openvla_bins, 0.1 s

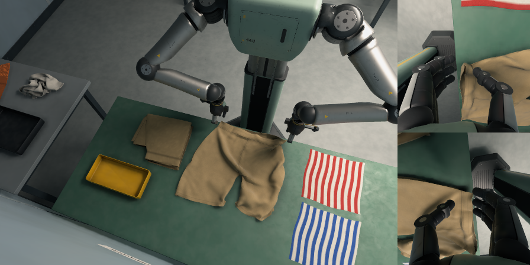R 103 -78 1382, 9 47 88, 42 -82 39, 34, tips 0 -27 145, 23 25 146, 0 25 146, -23 25 146. L 461 16 1291, 10 47 88, -42 82 -39, 35, tips 0 27 145, 23 -25 147, 0 -26 147, -23 -25 147. Base. Camera 1280, -10 -47 -88

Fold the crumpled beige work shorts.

127 128 128 128 128 128 69 128 128 128 128 128 128 128 128 128 128 128 128 127 128 128 128 128 128 70 128 128 128 128 128 128 128 128 128 128 128 128 128 132 126
